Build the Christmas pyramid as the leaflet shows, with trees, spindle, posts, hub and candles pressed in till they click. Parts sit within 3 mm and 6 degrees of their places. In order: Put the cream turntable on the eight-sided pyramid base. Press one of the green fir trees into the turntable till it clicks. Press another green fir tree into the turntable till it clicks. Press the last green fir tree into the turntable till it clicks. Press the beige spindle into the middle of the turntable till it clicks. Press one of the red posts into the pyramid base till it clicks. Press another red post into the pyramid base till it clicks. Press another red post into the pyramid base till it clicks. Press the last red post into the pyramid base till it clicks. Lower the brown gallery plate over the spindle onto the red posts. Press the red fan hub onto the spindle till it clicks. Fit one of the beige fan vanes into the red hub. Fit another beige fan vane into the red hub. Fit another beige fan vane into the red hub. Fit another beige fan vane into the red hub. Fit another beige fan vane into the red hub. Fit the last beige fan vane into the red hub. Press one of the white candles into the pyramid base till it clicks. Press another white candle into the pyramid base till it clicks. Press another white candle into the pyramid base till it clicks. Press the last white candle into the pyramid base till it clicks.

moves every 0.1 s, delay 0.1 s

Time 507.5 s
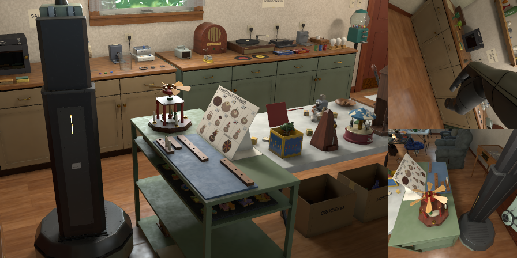C522 R301702934532587536425500566011t519534649i521578650m508552590r487548580e325711838

B503500462
B503500456
B503500450
B504500446
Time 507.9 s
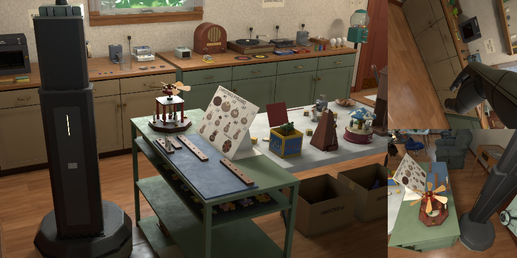C522 R317703938536587532433500574011t519534649i521578650m508552590r487548580e330711840

R501500500 B504500442
B504500439
B505500436
B505500434
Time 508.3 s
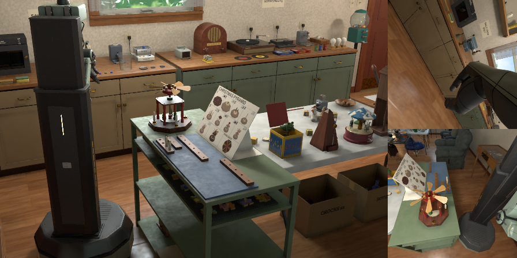C522 R341703941541588526447500585011t519534649i521578650m508552590r487548580e337711842

B505500433
B505500432
B505500432
B504500433
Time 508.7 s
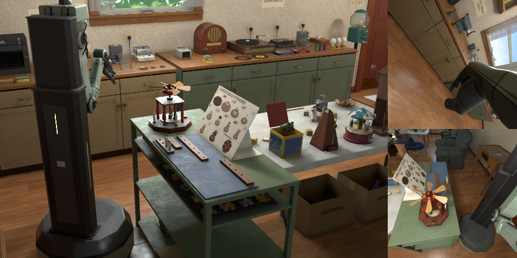C522 R370703939545588517465500594011t519534649i521578650m508552590r487548580e345711843

B504500435
B505500437
B505500440
B504500444
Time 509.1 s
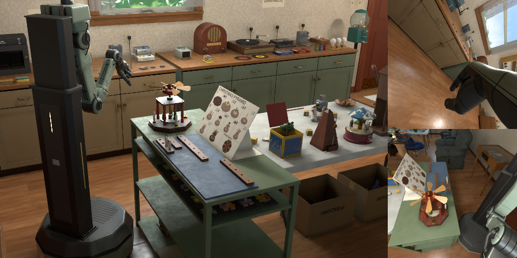C522 R394703932548588508483500598011t519534649i521578650m508552590r487548580e354711842

B503500448
B503500453
B503500459
B503500464
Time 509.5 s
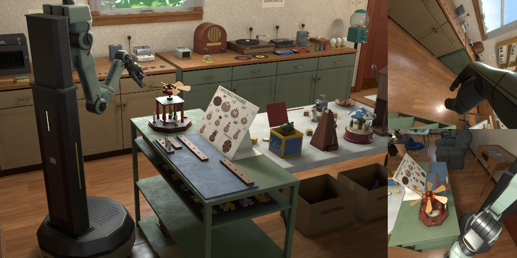C522 R417703921548588500501500600011t519534649i521578650m508552590r487548580e360711840

B502500470
R499499500 B502500477
R499499500 B501500484
R499500501 B501500491
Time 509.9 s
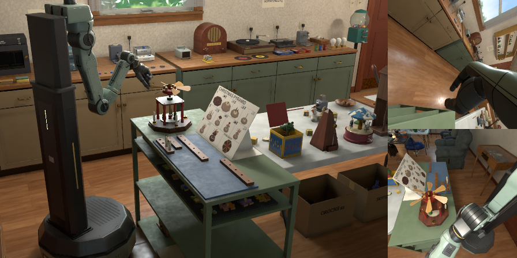C522 R427703915548588495510500600011t519534649i521578650m508552590r487548580e364711839

hold
hold
hold
hold
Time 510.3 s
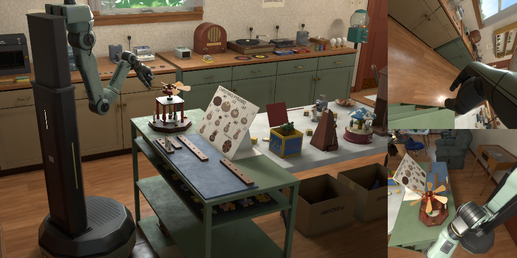C522 R430703913548588494512500599011t519534649i521578650m508552590r487548580e364711839

R500504497499502500500
R501509494499504499500
R502518488498509498500
R502526481496513498500
